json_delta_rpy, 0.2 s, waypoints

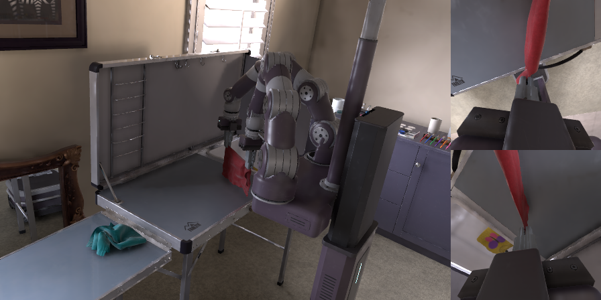R 503 -219 944, -1 0 -100, 56 83 0, 2. L 313 -99 945, 0 1 -100, -54 -84 -1, 2. Base. Camera -389 1166 1580, 51 -78 -37, -81 -58 11

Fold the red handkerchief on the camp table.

{"right": {"position": {"x": 6.4, "y": 10.5, "z": -26.1}, "rotation": {"roll": -0.1, "pitch": 0.0, "yaw": 0.4}, "grip": 0.03}, "left": {"position": {"x": 2.4, "y": 2.4, "z": -26.1}, "rotation": {"roll": -0.4, "pitch": 0.1, "yaw": 0.5}, "grip": 0.04}, "base": {"forward": -0.3, "left": -0.4, "turn_left": 0.0}}
